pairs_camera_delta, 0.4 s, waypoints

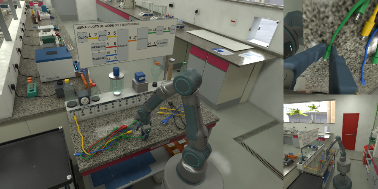R 15 290 1281, -3 76 64, -36 -61 71, 15. Base. Camera 962, 4 -83 -55

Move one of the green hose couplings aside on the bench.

position x=+0 y=-4 z=+2 grip=+19 | base forward=+0 left=+0 turn_left=+0.0
